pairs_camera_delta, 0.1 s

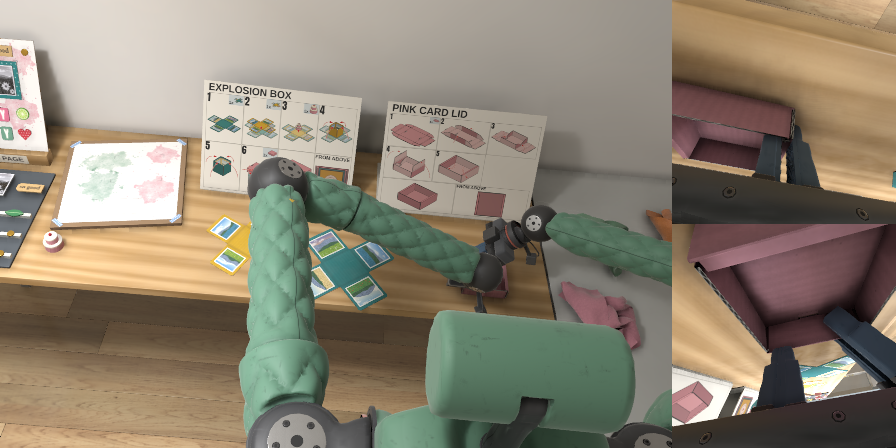R 336 84 1637, -71 41 57, -9 75 -66, 0. L 322 147 1619, -1 19 98, -99 -11 1, 7. Base. Camera 1314, 6 -66 -75

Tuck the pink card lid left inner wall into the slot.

R: position x=-1 y=+5 z=+5 rotation rx=+0.2 ry=+0.1 rz=+0.1 | L: position x=+0 y=+1 z=+0 rotation rx=-0.2 ry=+0.0 rz=+0.0 grip=-2 | base forward=+0 left=+0 turn_left=+0.0
